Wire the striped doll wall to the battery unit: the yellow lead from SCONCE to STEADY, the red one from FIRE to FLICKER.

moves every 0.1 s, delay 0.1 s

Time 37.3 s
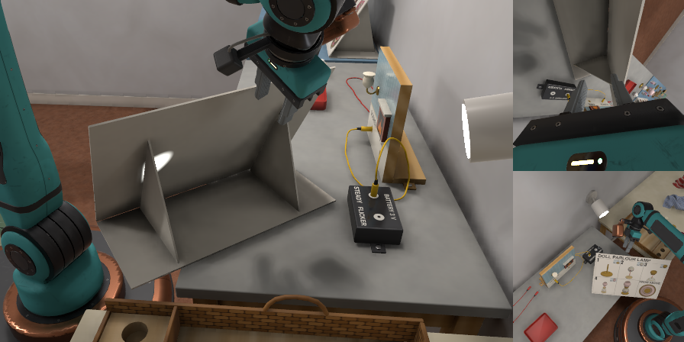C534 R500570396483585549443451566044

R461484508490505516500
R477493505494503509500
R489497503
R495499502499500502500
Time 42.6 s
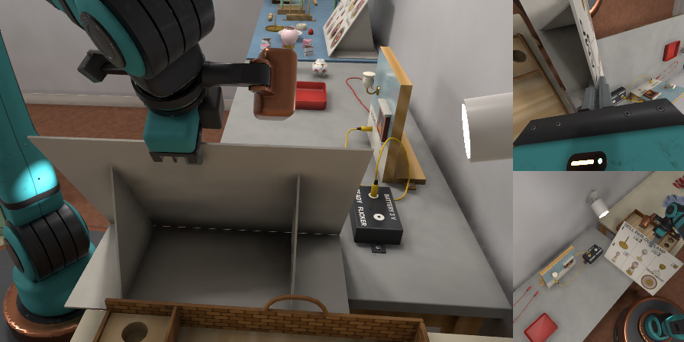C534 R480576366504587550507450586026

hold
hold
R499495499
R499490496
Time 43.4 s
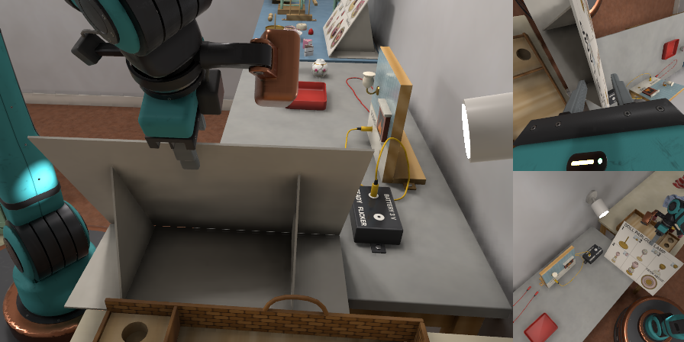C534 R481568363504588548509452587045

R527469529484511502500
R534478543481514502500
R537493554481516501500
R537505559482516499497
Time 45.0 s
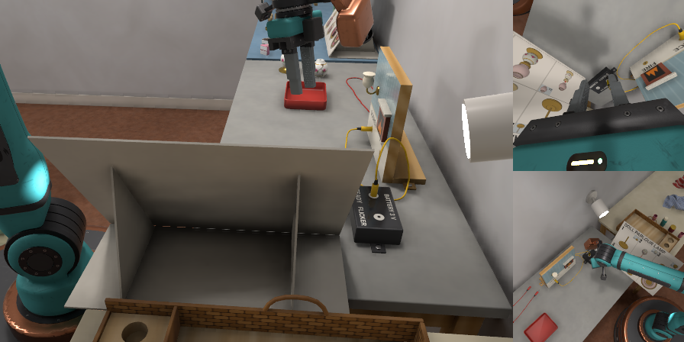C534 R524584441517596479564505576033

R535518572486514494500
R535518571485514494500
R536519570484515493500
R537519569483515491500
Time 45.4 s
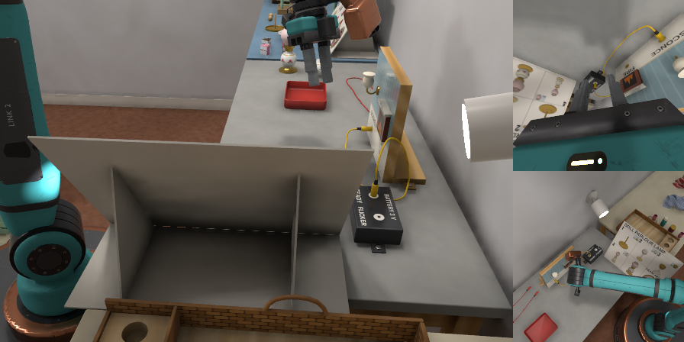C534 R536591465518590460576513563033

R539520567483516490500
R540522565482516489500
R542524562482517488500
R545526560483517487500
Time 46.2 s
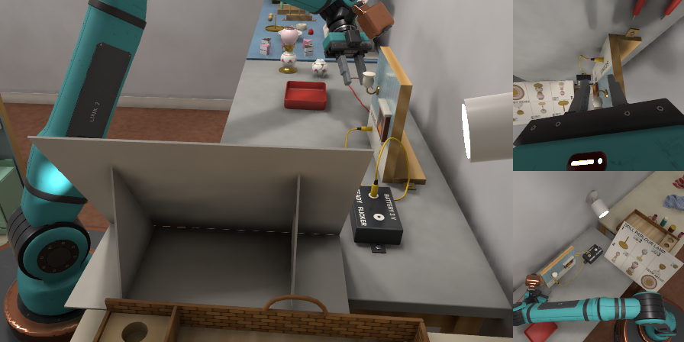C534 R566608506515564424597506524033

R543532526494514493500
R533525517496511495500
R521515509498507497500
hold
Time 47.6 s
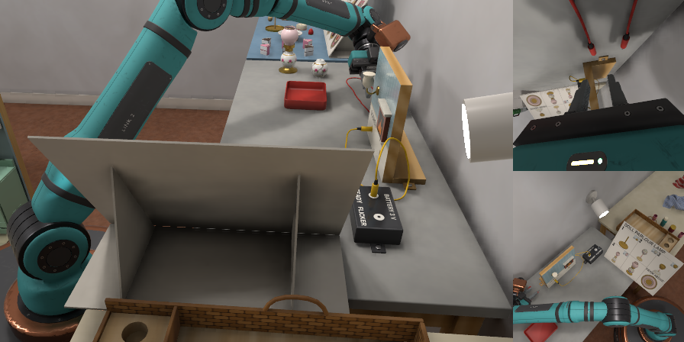C534 R580618514507558419600500509033

hold
hold
R499498499
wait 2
R499503499
R499508499
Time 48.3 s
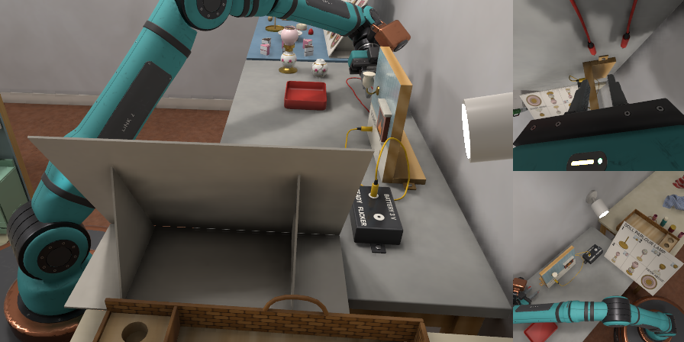C534 R580619513507558419600500509033

R499518498500501500500
R499524498
R499528498
R499526498500501499500
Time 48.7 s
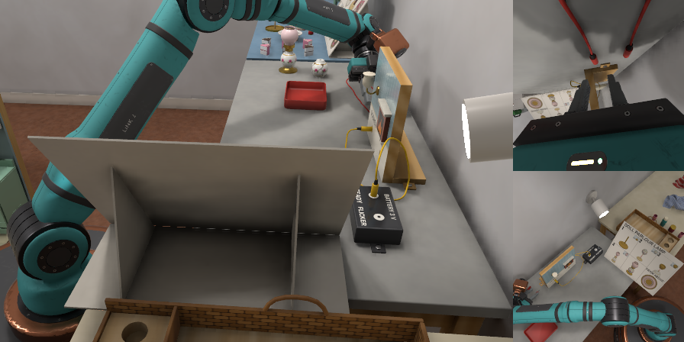C534 R580626513506558419600500508033

R499521499
R499515499
R499510499
R499505499
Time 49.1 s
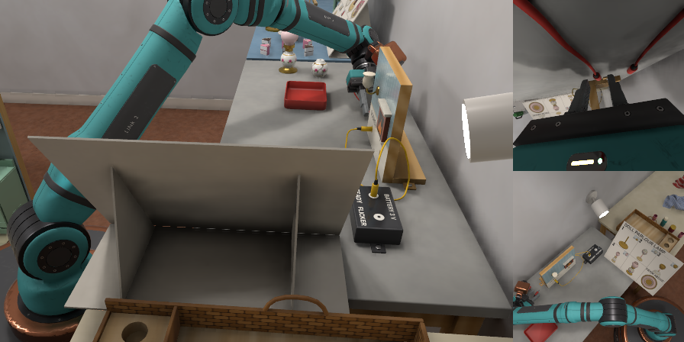C534 R580632513506558419600500507033

hold
hold
R499499499501500500467
hold
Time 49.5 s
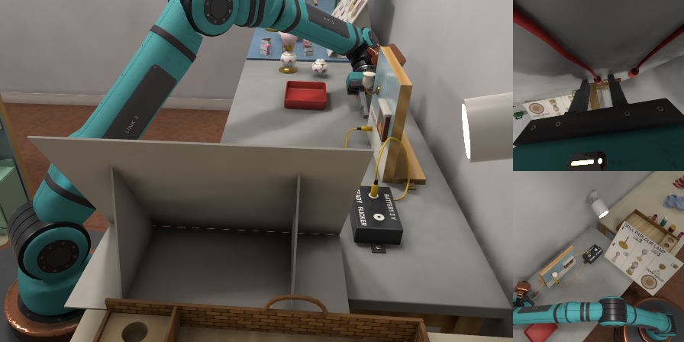C534 R580633513506558419600500507019

R500499499
R500499499500500500500
hold
hold
R499493499
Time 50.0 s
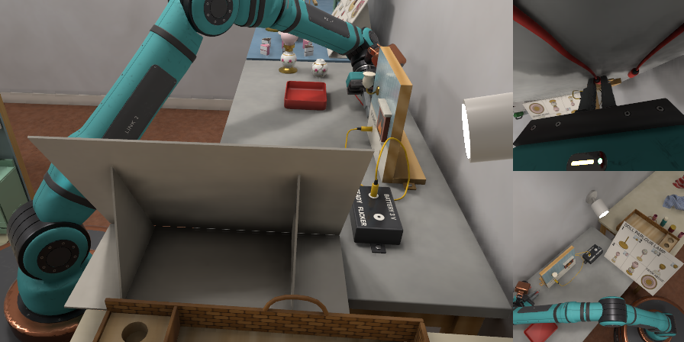C534 R580633513506558419600500507011

R499486499
R498473499502496500500
R495462498505491501500
R491454496510483503500
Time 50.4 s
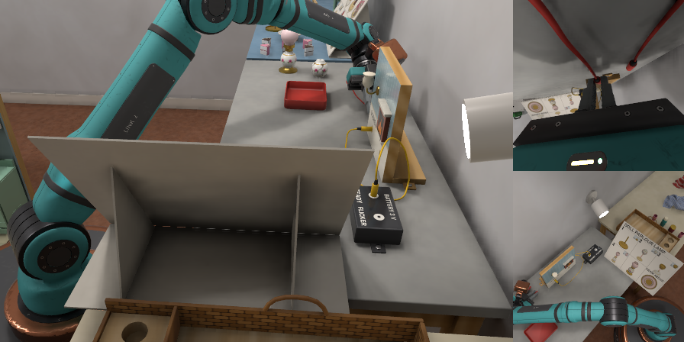C534 R579627513508560420599500511011

R487450493514475504500
R484451491519467505500
R481454490522463505500
R478458489523460505500
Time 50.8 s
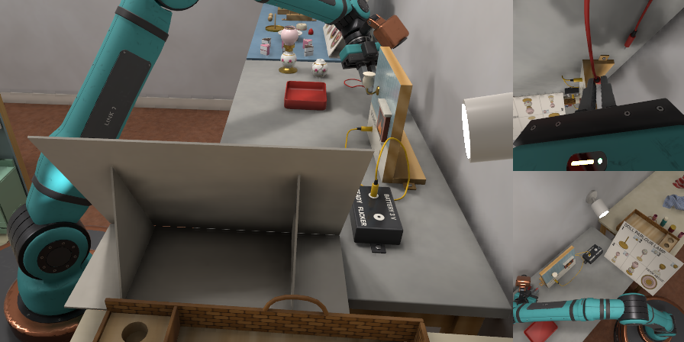C534 R575611510528574438591501542011

R475462487524460504500
R471467484525460503500
R467472481526460501500
R463479476527462499500
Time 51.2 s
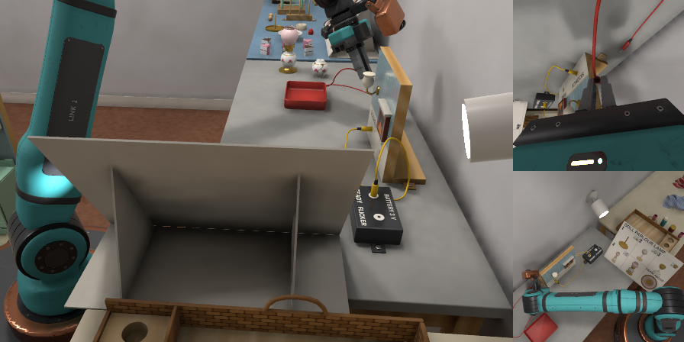C534 R566601505543587477563489577011

R461486471528465496500
R464494467527471493500
R468500463525478491500
R473505460521484489500
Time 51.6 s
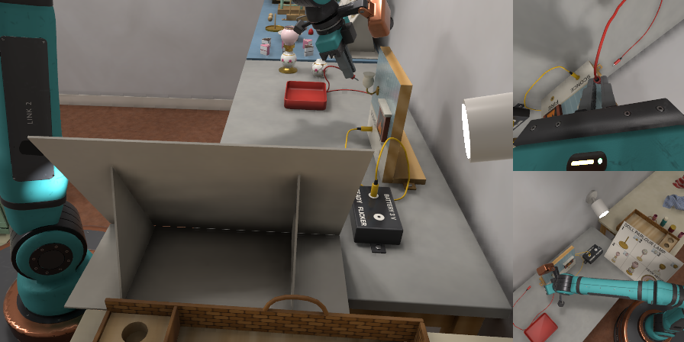C534 R555598496548585521531461587011

R479509458518490488500
R483512457515494487500
R489515456512498487500
R493517456510500487500
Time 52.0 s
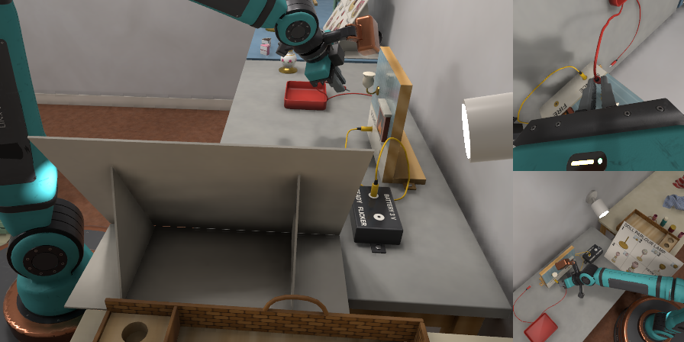C534 R549602482556572541516442580011

R498518456507502487500
R501519456505504487500
R504520457503505488500
R506521458502506488500
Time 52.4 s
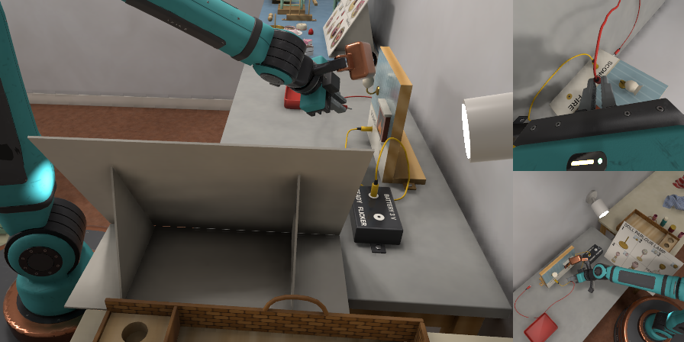C534 R549609468567560544509434575011

R508522458501507488500
R509521457501507488500
R510518457501508488500
R509514461500508489500
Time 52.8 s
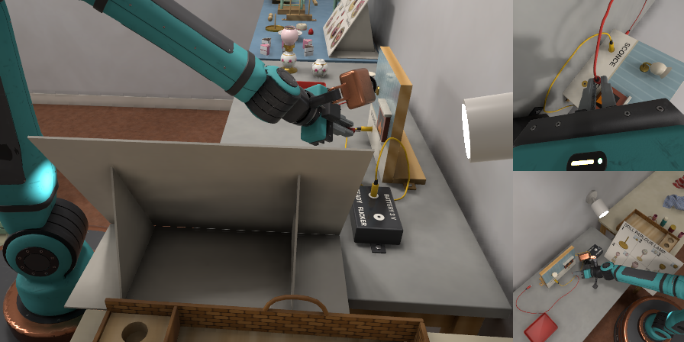C534 R552616454577549540506432573011

R507508468500507490500
R504504479500505493500
R502501489
hold
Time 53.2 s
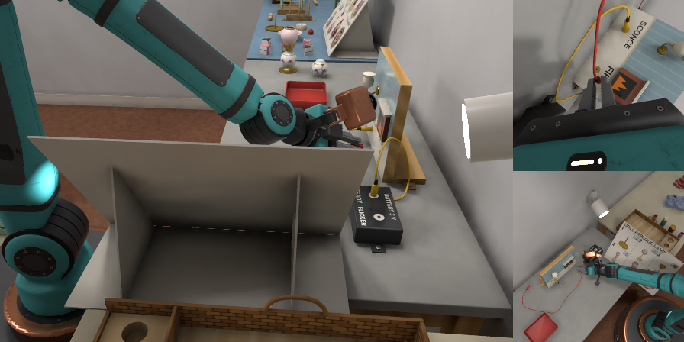C534 R554619446584542535505431572011

R500499498
hold
hold
hold
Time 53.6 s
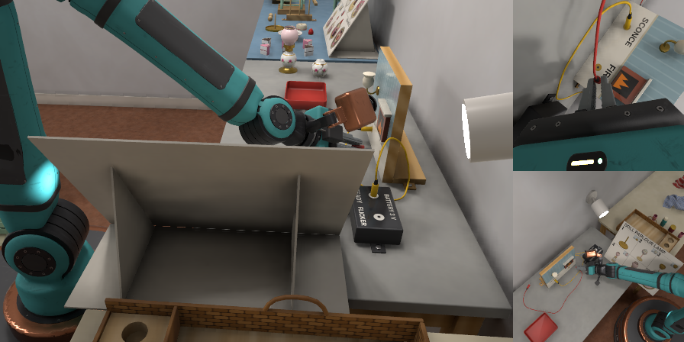C534 R554619445584542535505431572011

R499499500
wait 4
R499499501
hold
hold
hold
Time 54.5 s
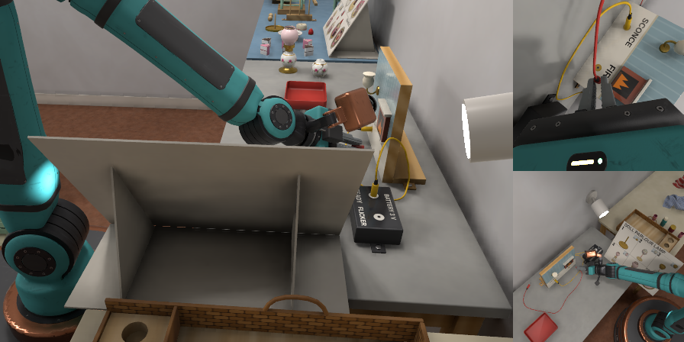C534 R554619446584542535505431572011

R501502502
R502504505
R505509510501501500500
R508513513502502500500
R510514515502502499500
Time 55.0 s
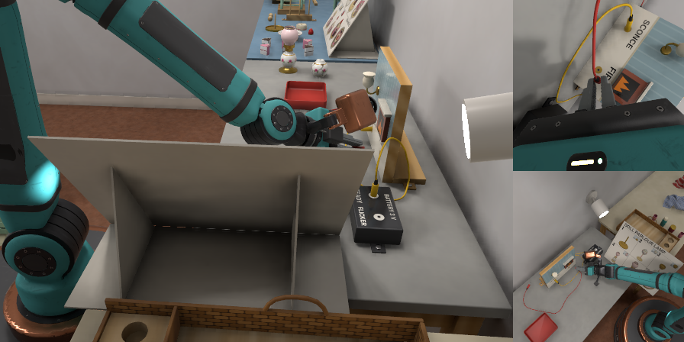C534 R555621447584542534505431572011

R511514514502502499500
R511509509
R510505506
R509501502
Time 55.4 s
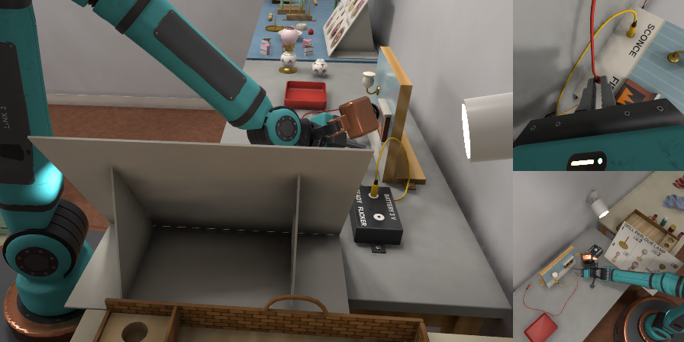C534 R559625452585541533506429570011

R508499500
R507499499
R506499499
R504499499
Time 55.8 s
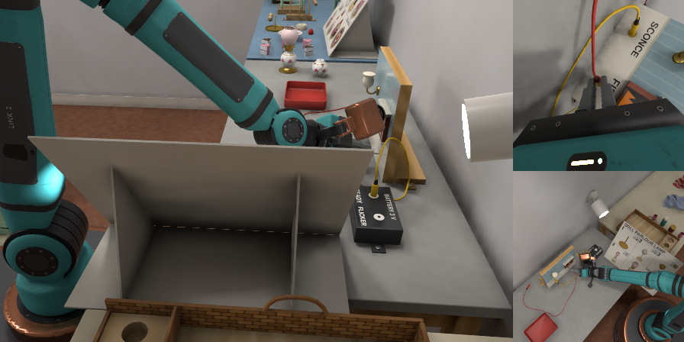C534 R562626452585540533506429570011

R504498500
hold
hold
hold
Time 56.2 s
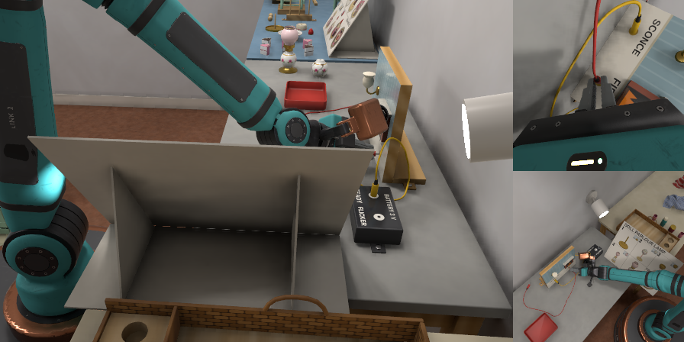C534 R563626452585541533506429570011

R502499500
R504499500
R507499500
R509499500
R509499500
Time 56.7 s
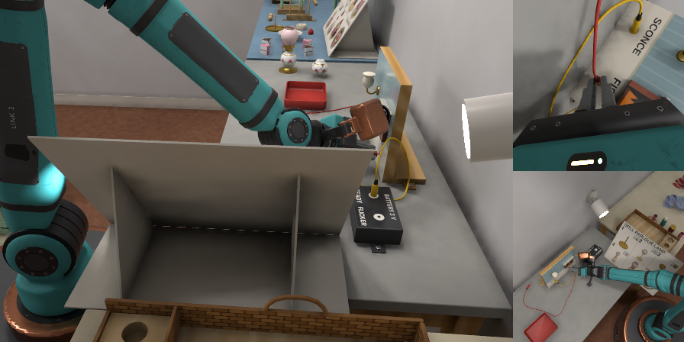C534 R564626451585541533506429570011

R510499499
hold
hold
hold
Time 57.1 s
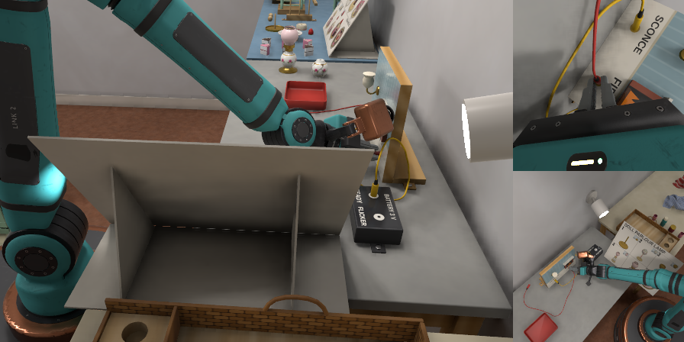C534 R565626451585541534506429570011

R502498500
R500498500
R499498501
R498498501
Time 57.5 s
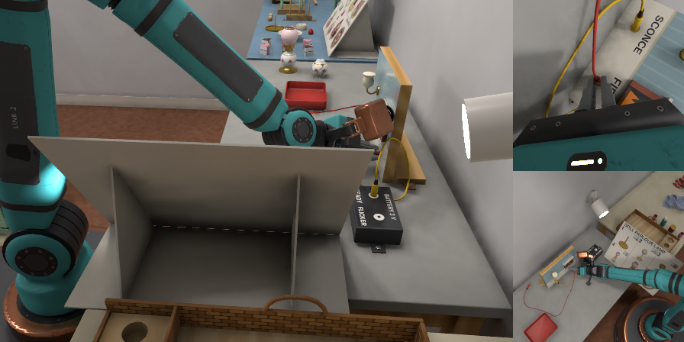C534 R565626451585541534506429570011

hold
hold
R498498500500500500523
hold
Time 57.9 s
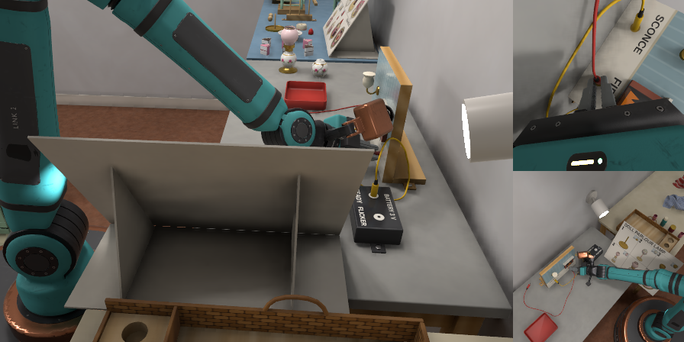C534 R565626451585541533506429570014

hold
hold
hold
R496497498
R491495497
